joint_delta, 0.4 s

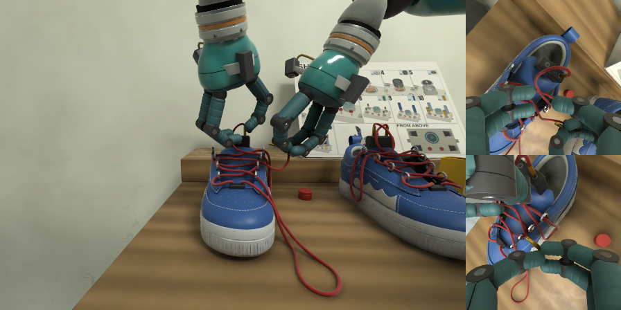R joints 100 70 -61 117 -88 67 -59, 501 -81 107, 20 42 -88, 67 -72 -20, 0, tips 0 -7 129, 12 5 131, -12 3 130. L joints 146 47 -107 113 -98 55 44, 527 -15 131, 47 -17 -87, 45 -80 40, 18, tips 0 18 129, 12 -17 131, -12 -17 131. Torso joints 378. Base. Head 0 10. Camera 188 1 158, 98 0 -17, 0 -100 0

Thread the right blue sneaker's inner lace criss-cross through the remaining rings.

R485489491496477487501500t500503498i500496498m500498499 L482484496487479493511501t500500500i500501500m500500500 B500500500 E501500
